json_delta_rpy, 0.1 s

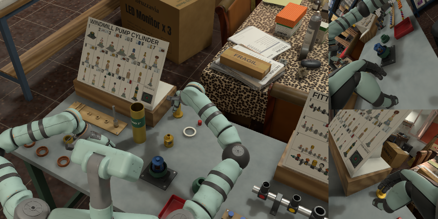R 720 -161 137, -2 34 -94, 100 5 0, 22, tips 13 23 104, 20 57 105, 5 58 105. L 468 91 111, 0 1 -100, -17 99 1, 50, tips 13 -8 105, 20 -70 106, 5 -71 105. Base. Camera -414 -245 1214, 72 8 -69, 10 -100 -1

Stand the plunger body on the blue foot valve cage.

{"right": {"position": {"x": 8.9, "y": -1.6, "z": 4.1}, "rotation": {"roll": 0.0, "pitch": 0.1, "yaw": -0.8}, "grip": 0.49}, "left": {"grip": 0.61}}
